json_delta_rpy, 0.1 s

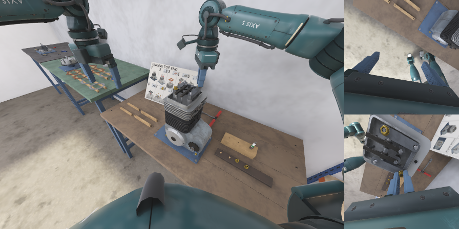R 523 -178 360, 0 0 -100, 100 -9 0, 11. L 525 183 386, 0 0 -100, -46 -89 0, 110. Base. Head -7 43. Camera 111 -11 582, 73 -9 -68, -13 -99 0

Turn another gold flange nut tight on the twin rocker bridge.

{"right": {"rotation": {"roll": 0.0, "pitch": 0.0, "yaw": -12.8}, "grip": 0.07}}
